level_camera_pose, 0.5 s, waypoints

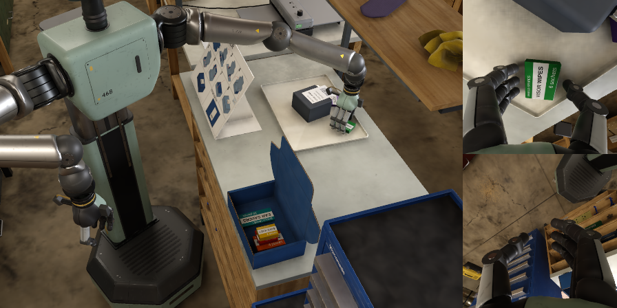R -373 1044 717, 0 100 1, 22 -1 98, 37, tips 0 -28 145, 23 26 146, 0 26 147, -23 27 147. L 435 1201 1341, -1 100 -5, 63 5 77, 73, tips 0 49 145, 23 -42 147, 0 -42 147, -23 -43 147. Base. Camera 1225, 0 72 70, 100 1 0
R407761429500600501522499598037t500500500i500500500m500500500r500500500 L609800585499600495563505577073t500500500i500500500m500500500r500500500 B500500500

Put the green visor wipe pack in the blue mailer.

Ri500501500 L609801585499600495563504577047t500492500i500509500m500509500r500509500
